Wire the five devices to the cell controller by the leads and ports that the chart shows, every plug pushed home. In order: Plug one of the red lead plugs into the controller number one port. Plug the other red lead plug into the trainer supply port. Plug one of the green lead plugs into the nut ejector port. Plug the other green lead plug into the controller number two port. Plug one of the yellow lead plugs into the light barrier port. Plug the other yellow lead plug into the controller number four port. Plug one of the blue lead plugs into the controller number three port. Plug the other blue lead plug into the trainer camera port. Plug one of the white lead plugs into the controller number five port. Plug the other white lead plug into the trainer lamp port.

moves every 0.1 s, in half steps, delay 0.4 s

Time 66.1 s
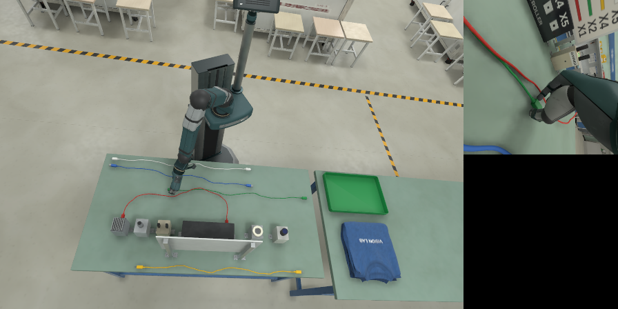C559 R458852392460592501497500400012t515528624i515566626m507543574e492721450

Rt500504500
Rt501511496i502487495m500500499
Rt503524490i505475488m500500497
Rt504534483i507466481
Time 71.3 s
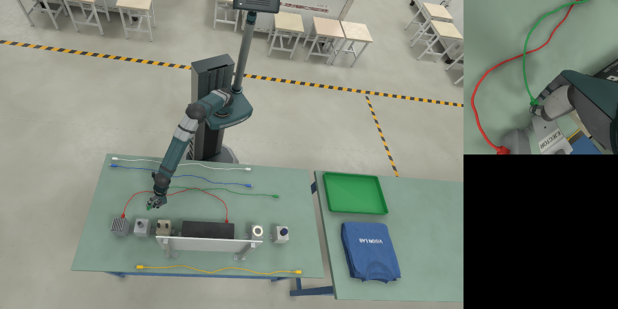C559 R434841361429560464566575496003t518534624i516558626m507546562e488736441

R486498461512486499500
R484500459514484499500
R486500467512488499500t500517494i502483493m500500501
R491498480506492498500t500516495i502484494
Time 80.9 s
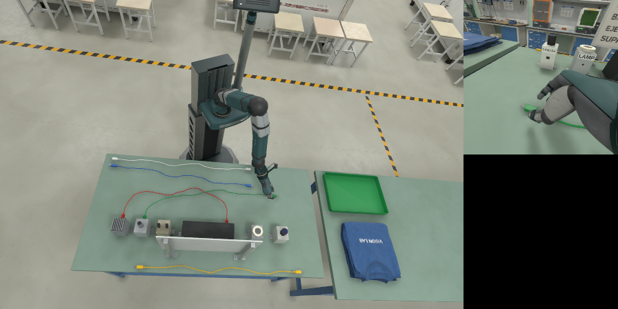C559 R610848389558582495491500400018t516524625i515570625m506543574e562726449

Rt499500500
hold
Rt499506500i500495500
hold
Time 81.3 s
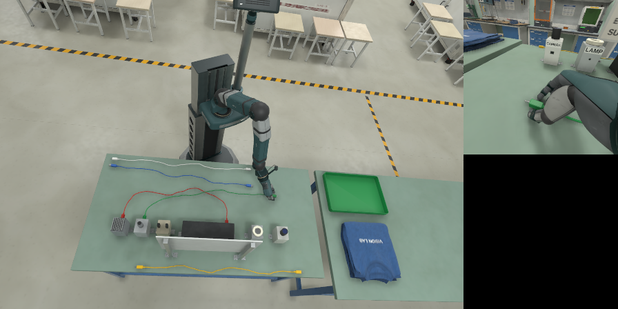C559 R612852389558581495492500400017t516524625i515569625m506543574e564729447

Ri500495500
Rt499505500i500495500
Rt499505500i500495500
Rt499505500i500494500
Rt498506500i500494500
Rt498506500i500494500
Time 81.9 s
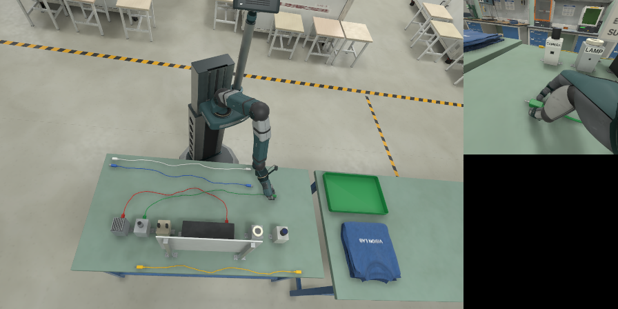C559 R612852389558581495492500400010t516530625i516565626m506543574e564729447

Rt499508497i501492497
Rt501521491i504479491m500500497
Rt503533484i507469483
Rt503536482i506467482m500500497
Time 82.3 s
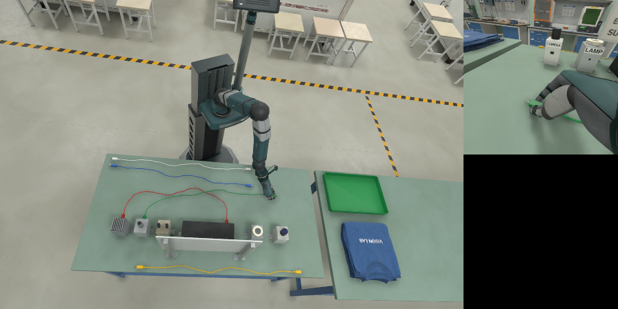C559 R612852389558581495492500400004t516533626i515560627m506543574e564729447

Ri506467482m500500497
Rm500500497
R500496498m500500497
R500472494m500500497
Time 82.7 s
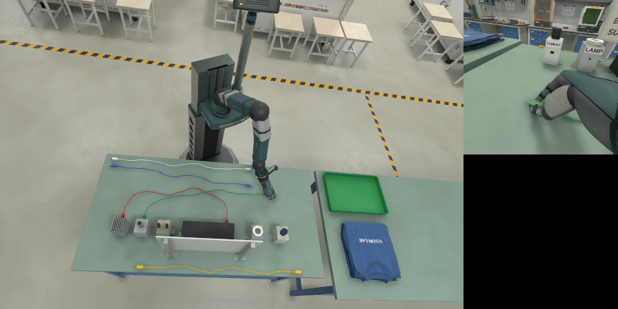C559 R612852389558581495492500400001t517535624i516558625m506544571e564729447

R499444488t503532485i506469484m500500497
R497434472500502500500t502525490i504476489m500500497
R498438456500504500500t501518493i503483493m500500497
R500450450500506500500t501517494i503484494m500500497
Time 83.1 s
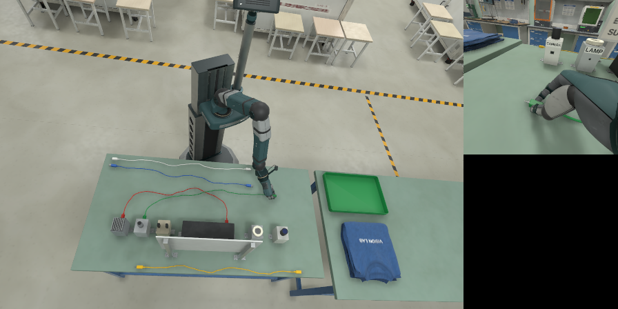C559 R612850389558582495492500400001t516535624i516558625m506544568e563727448

R498460454m500501498
R497476470
R499490488500502500500
hold
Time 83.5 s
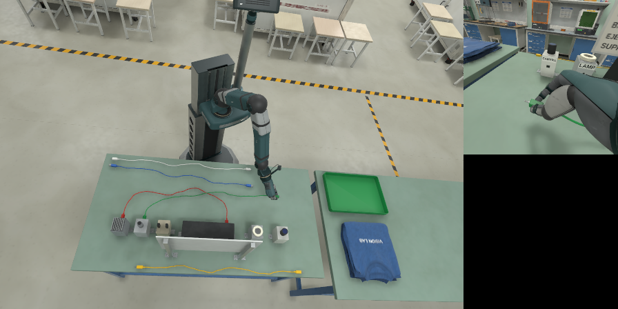C559 R612838382558582494489500401001t516535624i516559626m506544564e559721451

hold
hold
hold
hold
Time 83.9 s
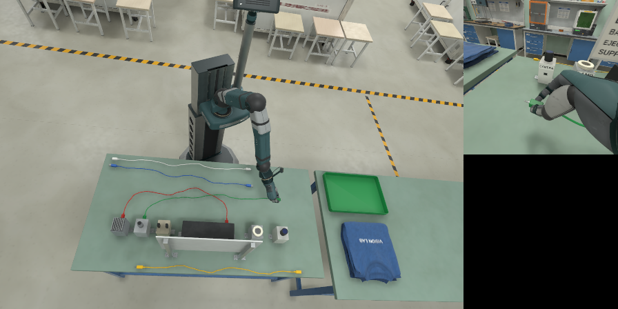C559 R612834377557582493487501401002t516535624i516559626m506545563e557720451

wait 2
R488496495508510494500
R474488489517522489500
R463482484523532483500
R455482482527538481500
R449482482529540481500t502517494
R441482483529542483500t503518494i503481493
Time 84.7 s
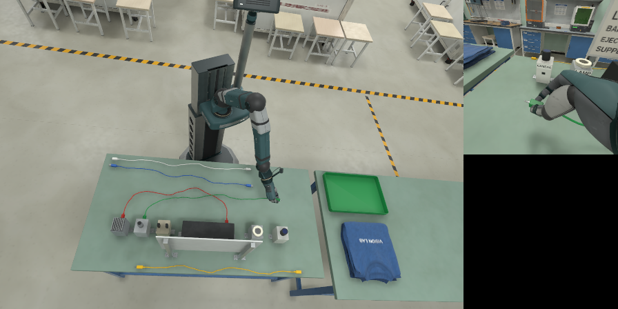C559 R609833376560579493480507402002t516535624i516559626m506545563e556718452

R429482487527544483500
R416486490525546483500t503522492i503478491
R404490491521546485500t503526489i503475488
R392494497519546487500t503529487i503471485
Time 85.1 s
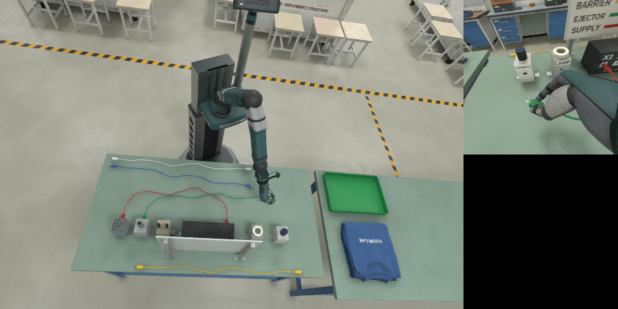C559 R600829372568573490457529414002t516535624i516559626m506545563e552716452

R382496500517546489500t504531485i503468483
R378498504514544491500t505535483i507467482
R374500506512542491500
R374500504510542490500t504534483
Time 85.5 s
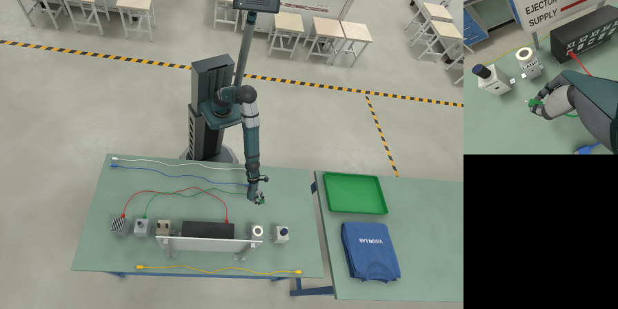C559 R579826370571566476434550444002t517535624i516559625m506545563e542710455

R374504504510544490500
R378510500510544490500
R391532481510540490500
R410554458508534492500
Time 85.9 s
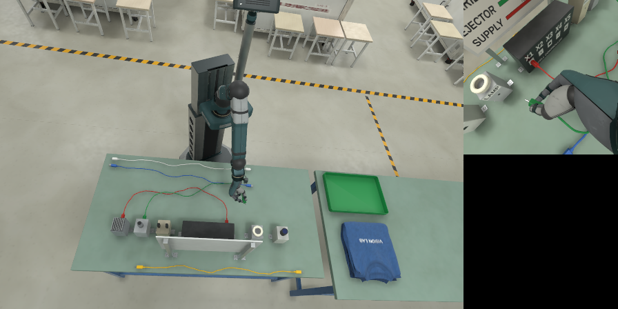C559 R552825370566564459425560473001t519536624i516558625m506545563e532707457

R439560441506524494500t500534483i507466481
R463552436502514496500
R480536449
R490522461
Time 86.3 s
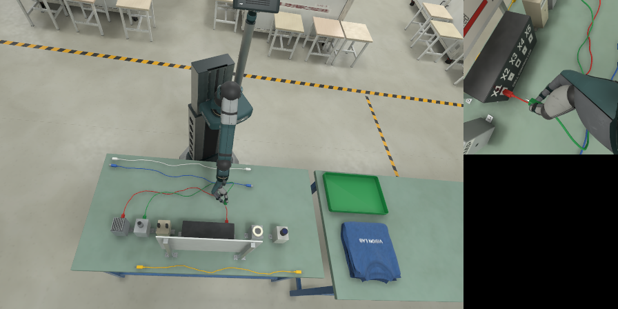C559 R530832365556563445425567501001t520536624i516559625m506545563e524711451

R495510476t499531485i506469483
R499506488500500500500t498524490i505475489m500501499
Rt497517494i503482493
R500500498t497515494i503483493
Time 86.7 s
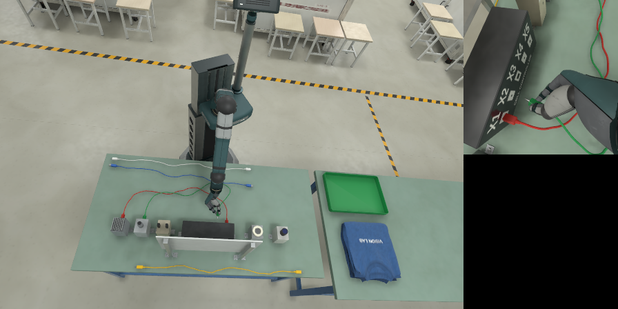C559 R525840355553563443427568507001t520536624i516558625m506545563e522720443

hold
Rt499516494
hold
hold
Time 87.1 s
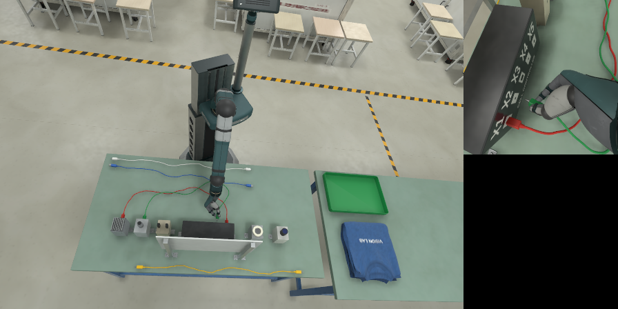C559 R525841352553563443427568507002t517535624i516559626m507546562e522722440

hold
hold
hold
hold
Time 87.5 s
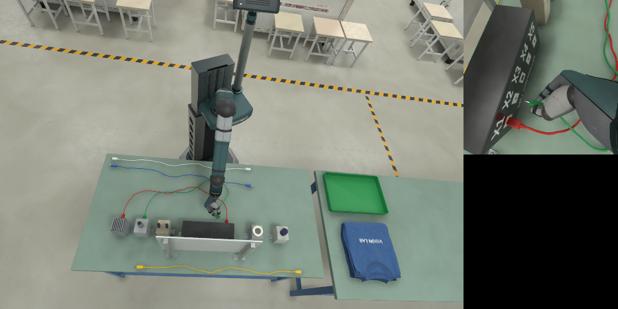C559 R525841352553563443427568506003t516534624i516559625m507546562e522722440

hold
R498500490498496502500
R499498482494494504500
R499498482
R501500486
R501500486
R499498486
